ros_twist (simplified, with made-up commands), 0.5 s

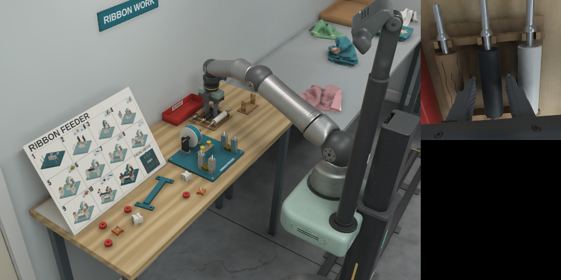R 712 -220 39, 0 0 -100, -100 -1 0, 36. Base. Camera -328 1265 1174, 47 -67 -58, -81 -58 1

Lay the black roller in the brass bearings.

twist: {linear: {x: -0.001, y: -0.001, z: -0.019}, angular: {x: 0.00, y: 0.00, z: 0.00}}
gripper: {position: 0.031}
cmd_vel: {linear: {x: 0.000, y: 0.000}, angular: {z: 0.000}}
